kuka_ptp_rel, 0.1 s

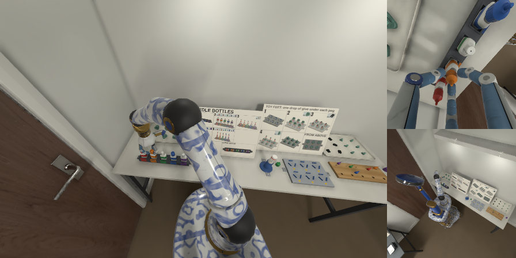R joints -27 37 9 90 -6 54 -125, 480 288 875, -2 0 -100, -96 29 2, 28, tips 0 -22 147, 18 11 146, -19 11 147. Torso joints 484. Base. Camera 18 135 1508, 67 -14 -73, -20 -98 0

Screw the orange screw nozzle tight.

PTP_REL {A1 1.23, A2 0.24, A3 1.79, A4 -0.12, A5 -1.36, A6 0.22, A7 -11.12}
